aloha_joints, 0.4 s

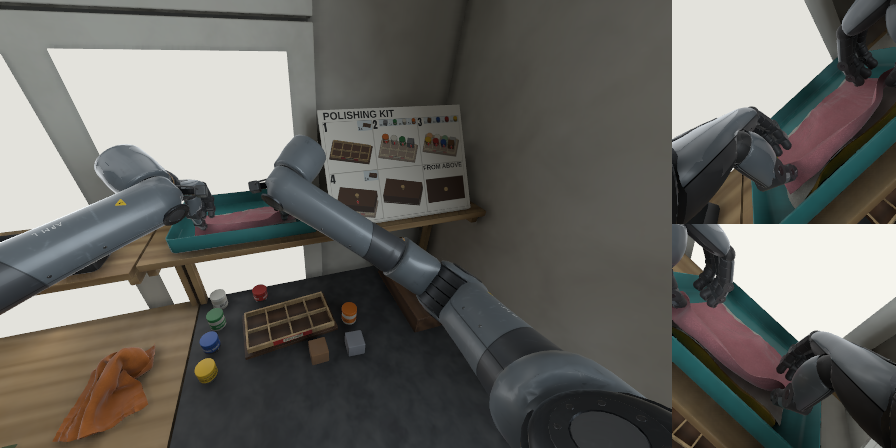R joints 54 38 -30 98 30 -85 43, 705 -153 407, 21 1 -98, 98 1 21, 23, tips 17 27 124, 25 67 125, 6 67 125, -14 67 121. L joints 81 44 -65 86 57 -59 46, 737 26 410, 20 -7 -98, -92 32 -21, 23, tips 17 -27 124, 25 -67 125, 6 -67 124, -14 -66 121. Torso joints 724. Base. Head -25 32. Camera 131 -38 721, 77 -36 -53, -42 -91 0
[1.417, 0.772, -1.127, 1.498, 0.990, -1.022, 0.805, 0.24, 0.017, -0.027, 0.124, 0.025, -0.067, 0.125, 0.006, -0.067, 0.124, -0.014, -0.066, 0.121, 0.947, 0.667, -0.521, 1.708, 0.529, -1.478, 0.752, 0.24, 0.017, 0.027, 0.124, 0.025, 0.067, 0.125, 0.006, 0.067, 0.125, -0.014, 0.067, 0.121, 0.724, 0.000, 0.000, 0.000, -0.438, 0.559]

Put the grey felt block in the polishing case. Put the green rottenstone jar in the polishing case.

[1.485, 0.745, -1.143, 1.430, 1.142, -1.115, 0.734, 0.24, 0.017, -0.027, 0.124, 0.026, -0.067, 0.125, 0.006, -0.067, 0.124, -0.014, -0.066, 0.121, 1.006, 0.647, -0.514, 1.653, 0.615, -1.583, 0.731, 0.24, 0.017, 0.027, 0.124, 0.026, 0.067, 0.125, 0.006, 0.066, 0.125, -0.014, 0.066, 0.121, 0.724, 0.000, 0.000, 0.000, -0.438, 0.559]
